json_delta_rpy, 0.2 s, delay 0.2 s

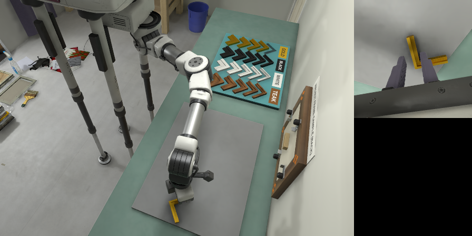R 607 -548 58, 1 0 -100, 62 -78 0, 27. Base. Camera 713 -858 896, -22 58 -79, 93 36 0

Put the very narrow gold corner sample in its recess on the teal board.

{"arm": {"position": {"x": -0.1, "y": 0.0, "z": -13.0}, "rotation": {"roll": 0.0, "pitch": 0.0, "yaw": 0.2}}}
